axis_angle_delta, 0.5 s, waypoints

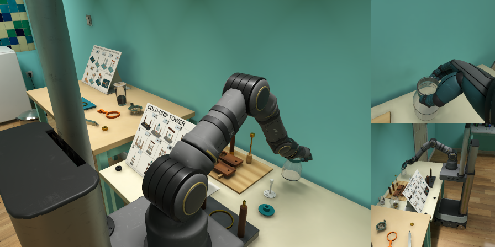R 679 36 146, 48 43 -76, 67 -75 0, 41, tips 12 10 104, 17 64 105, 3 64 105. Base. Camera -198 -324 708, 60 67 -44, 74 -67 -1

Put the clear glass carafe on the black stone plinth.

position: -10.2 1.4 5.3; rotation: -0.01 0.02 -1.00 19.7; gripper: 2.6; thumb: 0.1 2.0 -0.4; index: 0.0 -1.3 -0.3; middle: 0.0 -0.8 -0.2
base: 0.0 0.0 0.0
